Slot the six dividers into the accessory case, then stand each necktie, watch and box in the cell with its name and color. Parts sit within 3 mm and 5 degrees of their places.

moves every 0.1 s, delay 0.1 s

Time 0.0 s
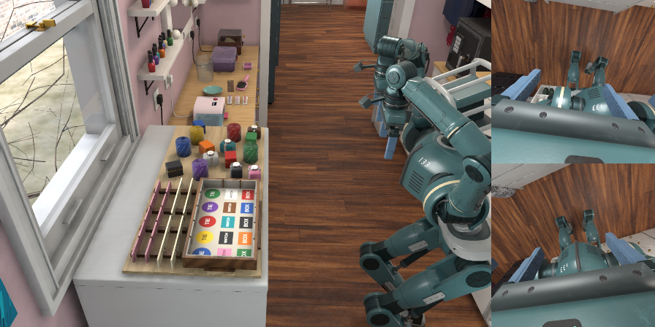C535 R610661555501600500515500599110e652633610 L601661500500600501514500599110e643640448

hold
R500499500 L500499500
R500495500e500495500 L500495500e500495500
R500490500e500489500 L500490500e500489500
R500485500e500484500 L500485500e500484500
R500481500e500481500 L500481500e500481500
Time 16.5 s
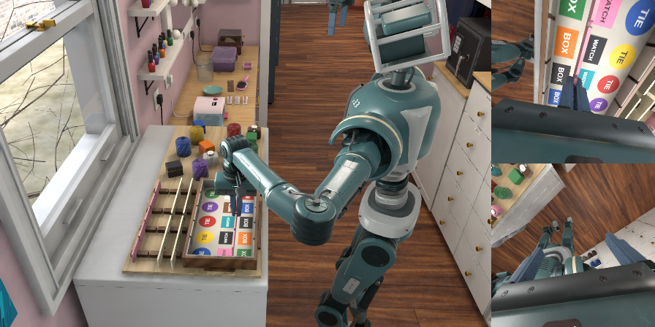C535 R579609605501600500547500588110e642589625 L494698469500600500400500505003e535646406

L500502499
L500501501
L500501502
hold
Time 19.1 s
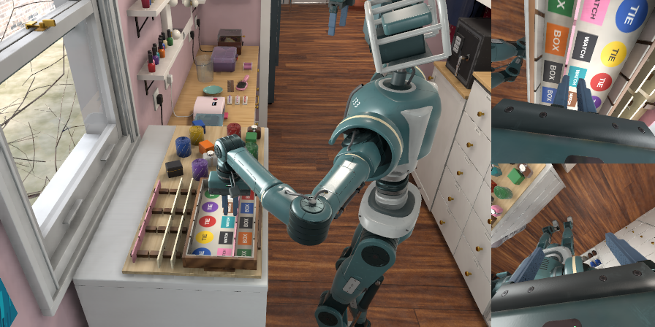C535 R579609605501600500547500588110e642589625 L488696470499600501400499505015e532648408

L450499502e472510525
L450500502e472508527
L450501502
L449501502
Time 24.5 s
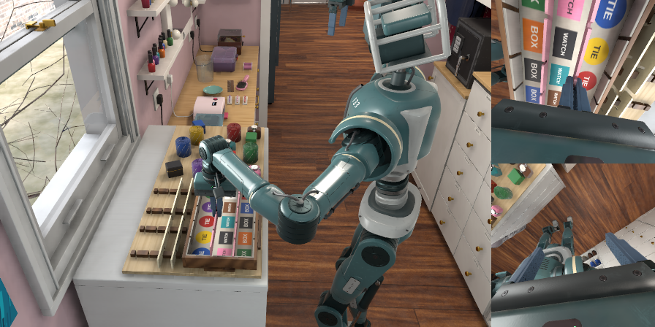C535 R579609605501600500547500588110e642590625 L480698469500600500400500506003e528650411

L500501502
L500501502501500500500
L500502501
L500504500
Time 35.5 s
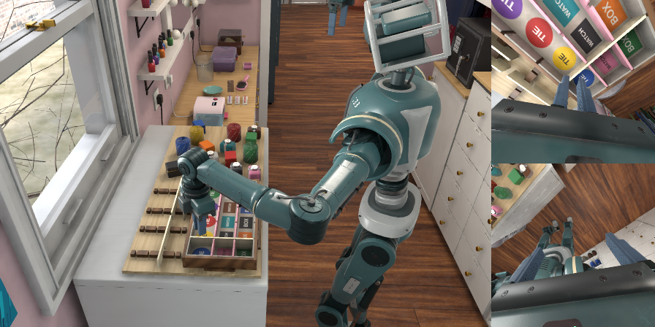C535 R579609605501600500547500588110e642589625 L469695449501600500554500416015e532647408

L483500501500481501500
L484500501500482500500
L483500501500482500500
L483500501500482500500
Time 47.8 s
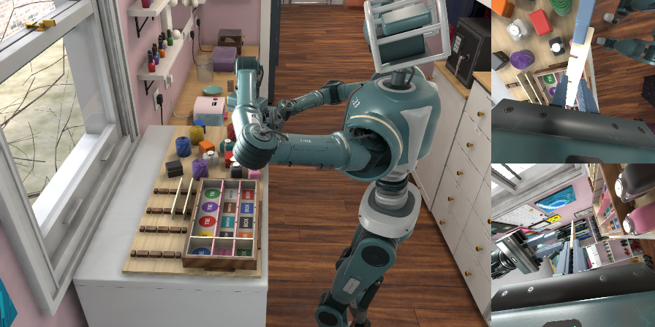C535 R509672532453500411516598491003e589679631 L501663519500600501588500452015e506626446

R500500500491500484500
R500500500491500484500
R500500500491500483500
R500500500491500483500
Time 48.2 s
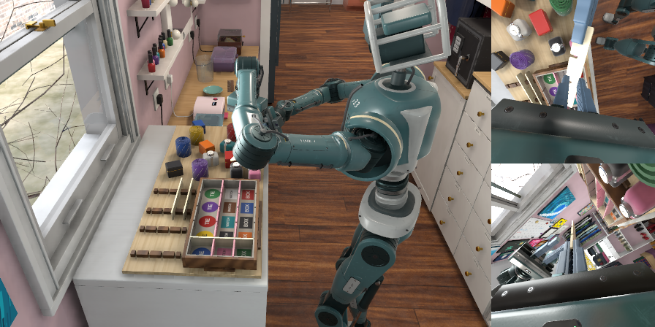C535 R509673532453500412540589479003e589677632 L502663519500600501588500452015e506626446

R500500500491500483500
R500500500491500484500
R500499500491500484500
R500499500491499483500
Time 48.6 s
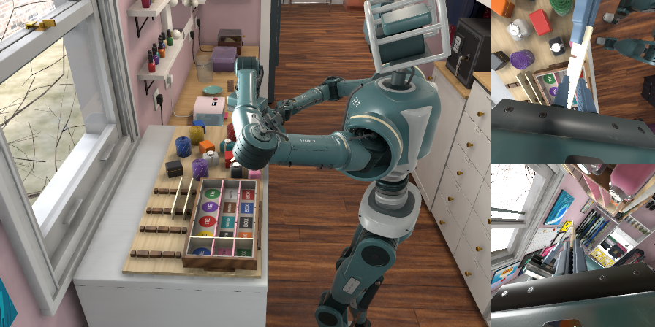C535 R509673532453500412561573468003e589675633 L502663519500600501588500452015e506626446

R501500499491499483500
R500500499491500483500
R500500500491500484500
R500500500492500484500
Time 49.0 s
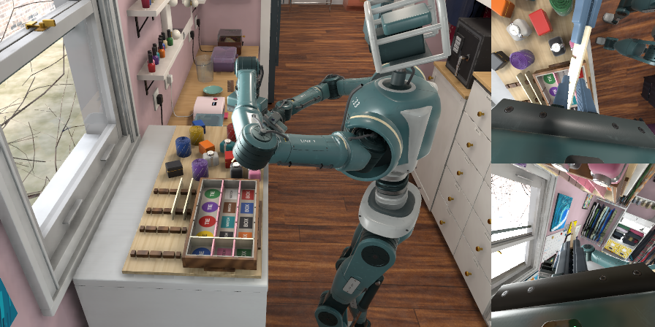C535 R509673531453500411577550460003e588673633 L501663519500600501588500452015e506626446

R500500500492500483500
R500500500491500483500
R500500500491500484500
R500500500491500484500
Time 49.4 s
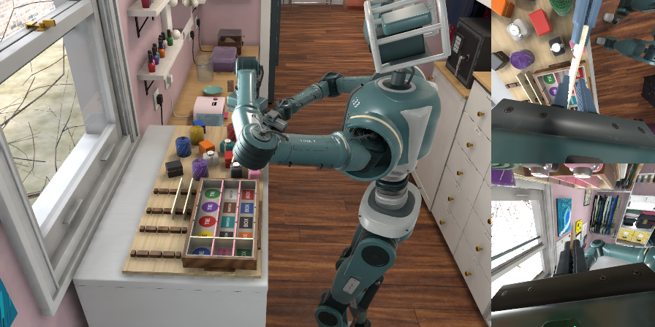C535 R509672531453500411586524455003e587671634 L502663519500600501588500452015e506626446

R500500500492500485500
R500500500495500490500
hold
hold
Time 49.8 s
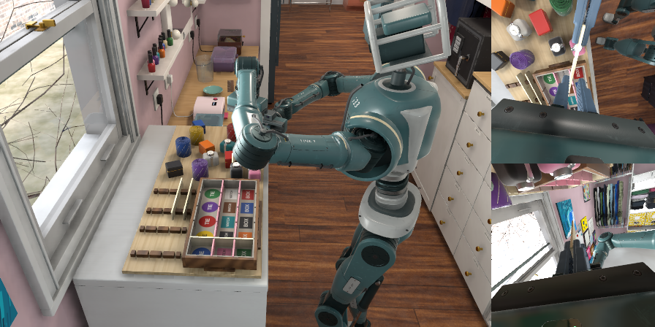C535 R509673532453500412588500453003e587670634 L502663519500600501588500452015e506626446

hold
L498511500499500499500
R501499501 L496521501
L497524501
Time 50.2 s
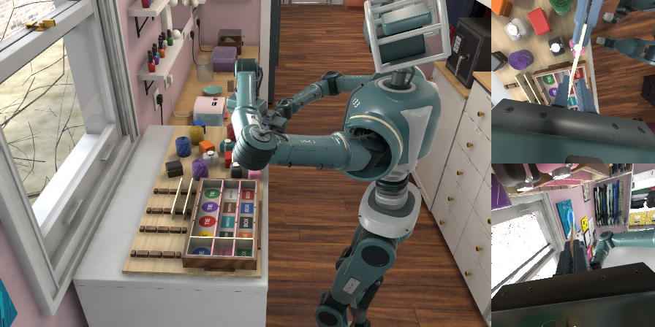C535 R509673532453500412588500453003e587670634 L501666519501600500588499452015e505627446

R500500500 L499520500
L500513500
L500507500
hold
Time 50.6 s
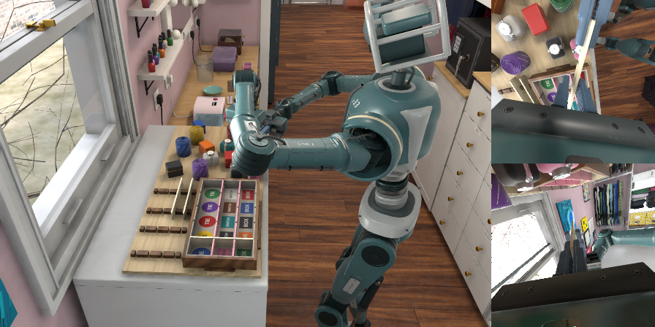C535 R509672532453500412588500453003e587669634 L500673520501600500588499452015e505630445

hold
L500500500500500500485
hold
hold
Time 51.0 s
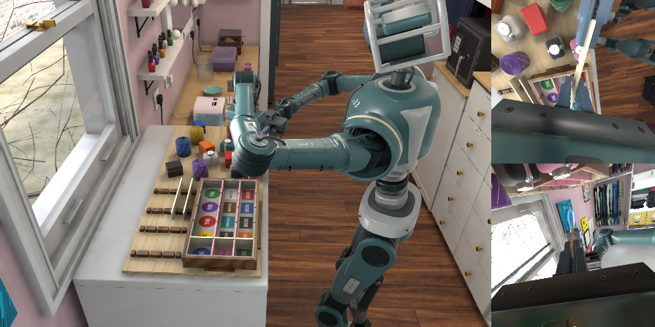C535 R509673532453500412588500453003e587670634 L500674520501600500588499452005e505631445

hold
R501500500500499501500
hold
R501500500500499501527
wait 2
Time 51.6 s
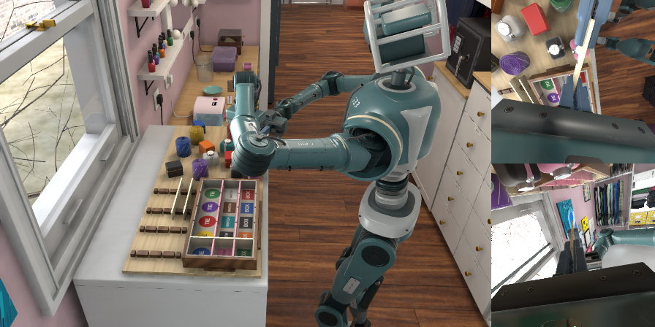C535 R509673532453500412588500453005e587670634 L500674520500600500588500452003e505631445

hold
hold
hold
R500500501
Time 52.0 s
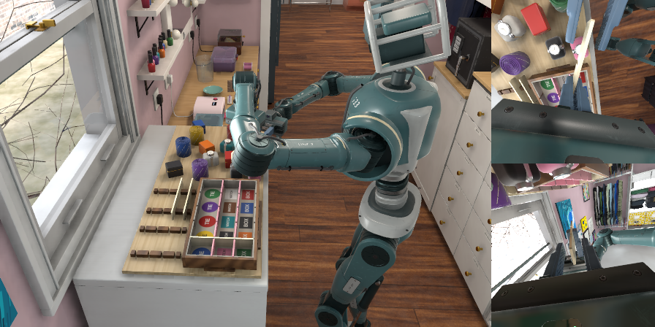C535 R509673532454500411589501454030e587670634 L500674520501600500588499452003e505631445

R504500508e506496506
R509500518
R514500527 L500499500
R518499532501499500500 L500499498
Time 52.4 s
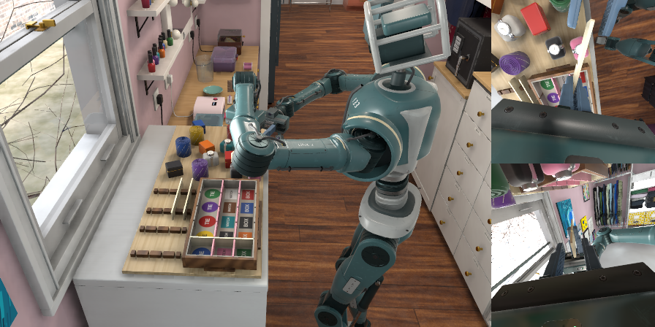C535 R512673537454500411589501454030e590669637 L500674520501600500588499452003e505631445

R520492527506495502500 L497500490500504500500
R520484519512491504500 L494500479500510500500
R520481515515490504500 L491500468500515500500
R521481515515489504500 L490500461500518500500
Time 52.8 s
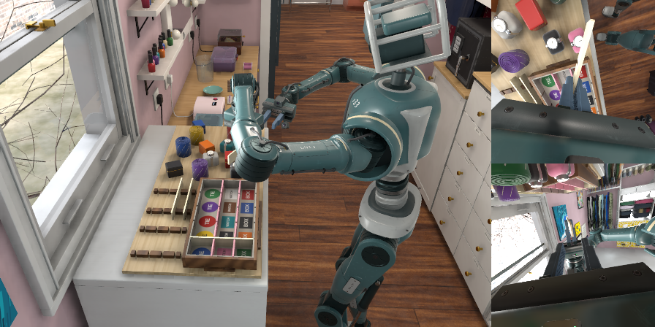C535 R520668548461508408592509462030e600660644 L499674514501600500582499443003e506632441

R521482516515489504500 L490500459500519500500
R521482517515489504500e512462504 L489500459500519501500
R521481517514489504500 L489500459500519501500
R520481517514489505500 L489500459500519500500e521507473
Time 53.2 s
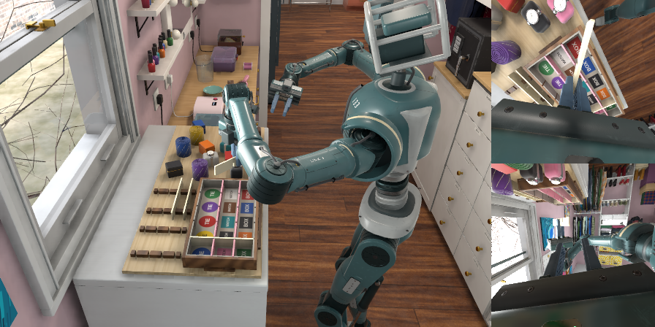C535 R530660555475527407596521480030e605643647 L494674496500600500564500423003e513636427

R520481518515489505500 L489500460500519500500e521505476
R520482518515489504500 L489501460500519500500
R521482518515489504500 L489506460500519500500
R520481518514489504500 L489513462500519501500
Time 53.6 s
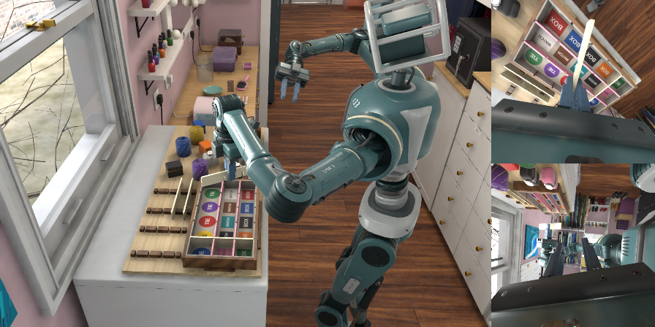C535 R539652563487545412596530501030e611632647 L489674479501600500540500408003e523640416

R520481519514490504500 L491523469500520501500
R520481519515490505500 L493531476499519500500
R520481519515489505500 L496535484499518500500
R519481519514489504500 L498535491500517501500
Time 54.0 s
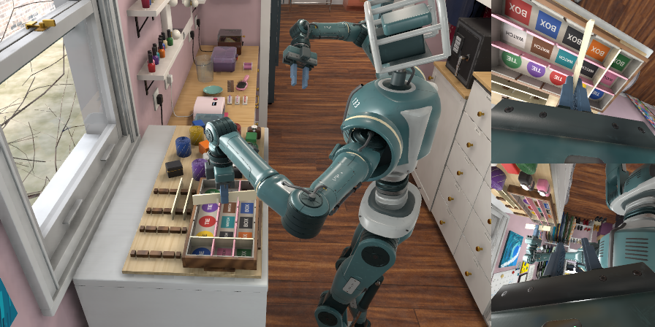C535 R547644571496563423591534523030e615625647 L485685466501600499512499401003e531644409

R519482519514489504500e506483495 L499527497501513501500
R519481519515489504500 L500517499500508500500
R520481519515489504500 L500508500500504500500
R520480520514489504500
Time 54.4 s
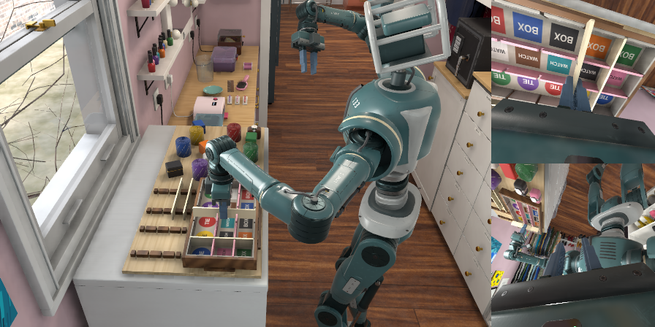C535 R556636579503578438584532544030e618618645 L485695464500600500495500400003e534645407

R519480520514489504500
R519480520515490504500
R519480520515490505500
R519481520514489505500e507486494
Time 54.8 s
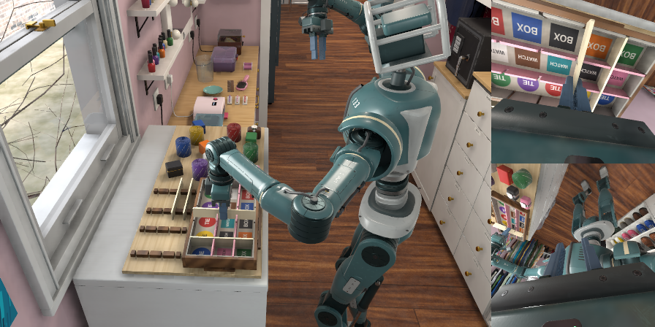C535 R564627588506590457573525563030e620612643 L485696464500600500495500400003e534645407

R518481520514489504500e507486494
R518480520515489504500e510484492
R517480519515490504500e523473484
R516480519514490504500e536463475
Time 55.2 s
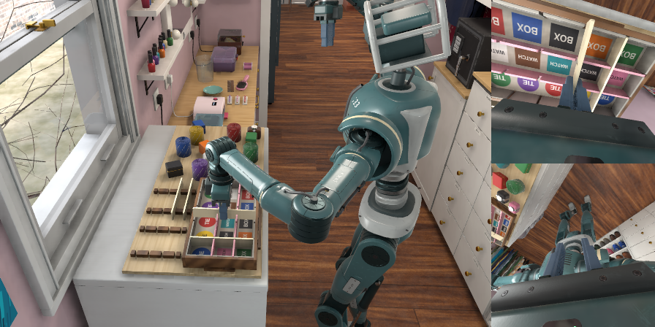C535 R572619597505598478560515579030e624607640 L485696465500600500495500400003e534645407

R517479519514490504500e541462469
R517479520514490504500e539469468
R512486514510493503500e525482478
R505494506e511493491
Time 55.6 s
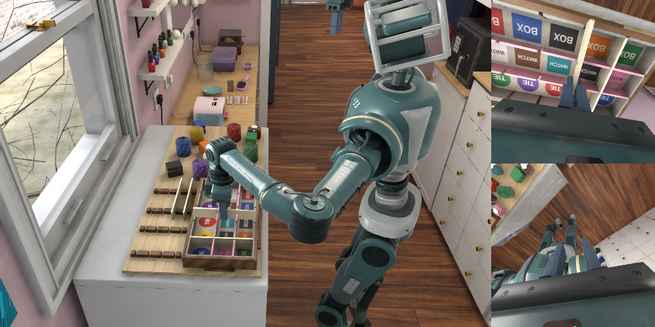C535 R579610605501600498548502588030e639592628 L485696464500600500495500400003e534645407

hold
hold
L500505500499500498500
L500510500499500497500
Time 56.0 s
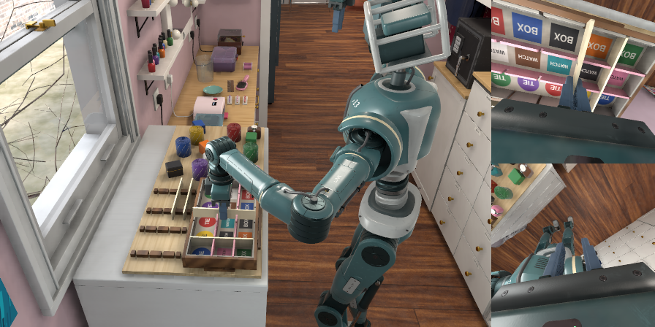C535 R579610606500600499547500588030e642590626 L485696465501600500495500400003e534645407

L500510500
L500506499
L500503500
L500502500
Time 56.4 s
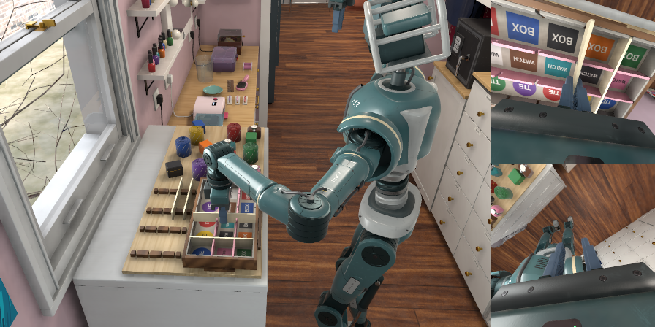C535 R579610606500600499547500588030e642590626 L485699464503600499495499400003e533646408

L499502500
L498502500500500500500
hold
L500501500
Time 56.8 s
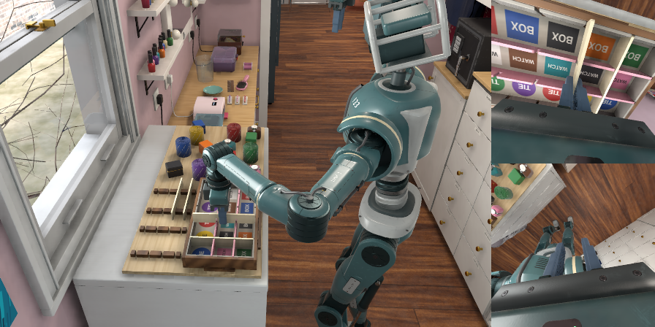C535 R579610606500600499547500588030e642590626 L484700464504600499495499400003e532646408

L501503500
L501505500
L501504500
hold
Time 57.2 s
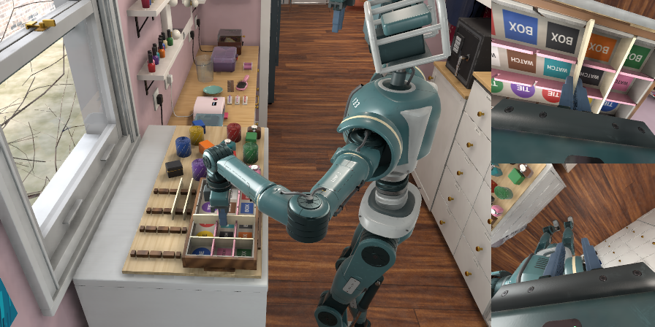C535 R579610606500600499547500588030e642590626 L485702464504600499495499400003e532646408

L500500500
hold
L500501500
L500509500
L500516500
L500515500
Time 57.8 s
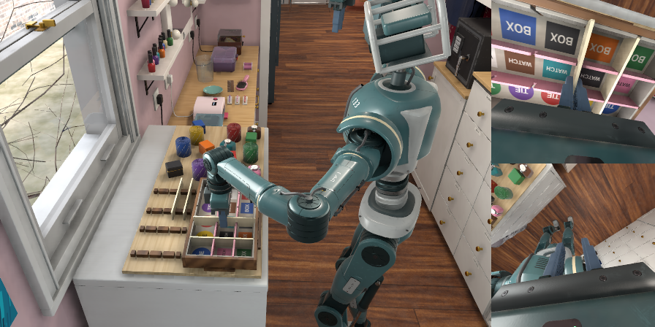C535 R579610606500600499547500588030e642590626 L485704465503600499495499400003e532646408

L500509500500500500512
hold
L500501500
hold
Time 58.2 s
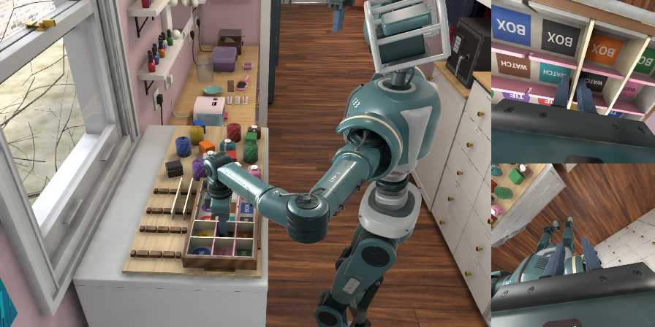C535 R579610606500600499547500588030e642590626 L485707464504600499495499400015e532646408

L500498500
L500486500
L499474501500501500500
L497471503500506500500
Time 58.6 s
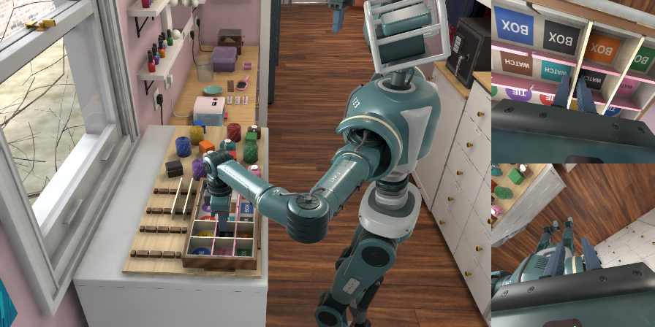C535 R579610606500600499547500588030e642590626 L485704464503600499495499400015e532646408

L494475505500512500500
L489483509500516500500
L485490512500518501500
L484495514500519501500e485495513
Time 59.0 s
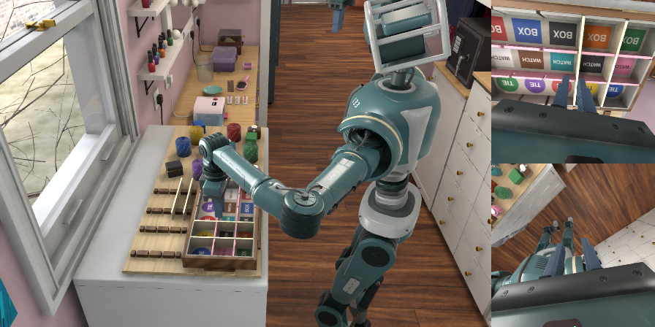C535 R579610606500600499547500588030e642590626 L481694467503600498476499403015e529645410

L483497515501519501500e485494514
L483498515501518500500
L483499514500518500500
L483500514500519501500
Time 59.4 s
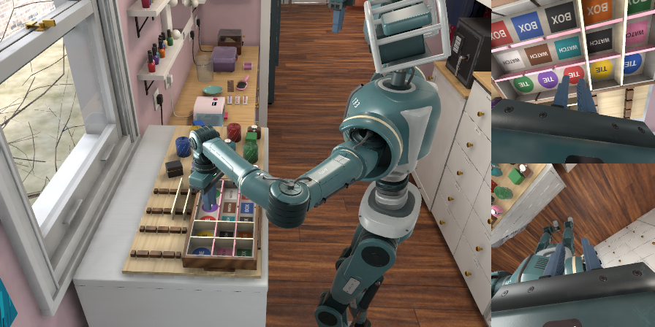C535 R579610606500600499547500588030e642590626 L474693474502600498451500413015e522643416

L483500514501519501500
L483500514501518501500
L483500515500518501500
L483500515500519501500
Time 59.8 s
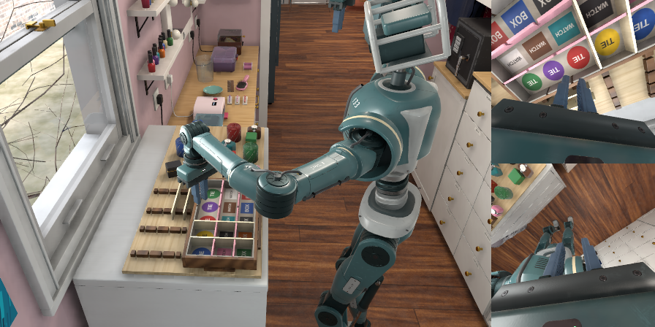C535 R579610606500600500547500588030e642590626 L467693480501600499428500430015e516642423

L483500515501519500500
L484500514501518500500
L484500514500518501500
L483501514500519501500
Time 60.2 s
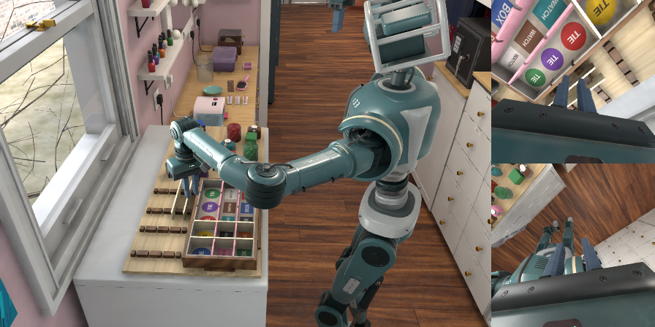C535 R579610606500600500547500588030e642590626 L460693487501600499412500453015e511642430

L483501515501519500500e489496520
L483502515501519500500
L484502514500518501500
L485505514500518501500
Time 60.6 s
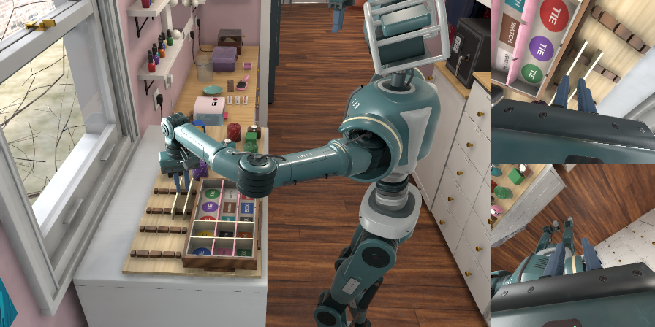C535 R579610606500600499547500588030e642591626 L452693493500600499402500480015e506641438

L486507513501517500500
L490508509501514500500
L494507504500510500500
L497504501500505501500
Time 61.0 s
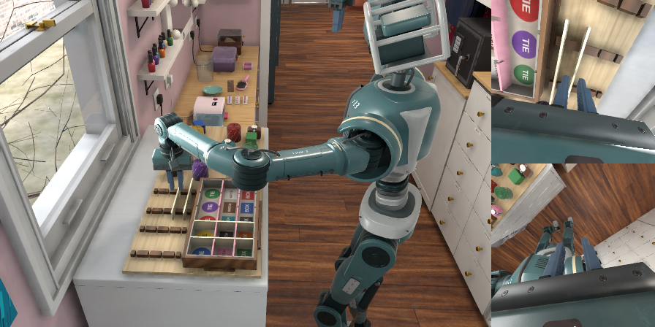C535 R579610606500600499547500588030e642591626 L448696498500600500400500502015e503642446

hold
hold
L501512500
L502523500
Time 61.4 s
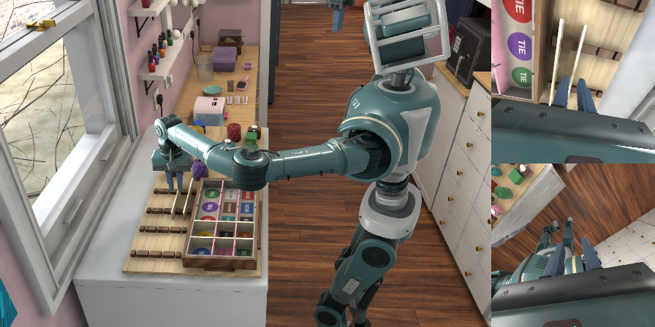C535 R579610606500600499547500588030e642591626 L447697498500600500400500505015e503643446

L502525500
L500518500
L500511500
L500504500499500500500
